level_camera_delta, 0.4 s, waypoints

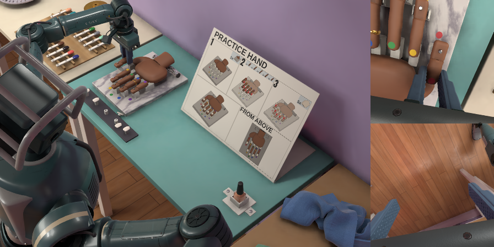R -110 1095 304, 0 100 0, -41 0 91, 110. L -240 1191 1490, -1 100 0, -64 -1 77, 19. Base. Camera 2045, -2 72 70, 100 3 0

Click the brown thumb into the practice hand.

R500500500 L505515504500500500490 B500500500
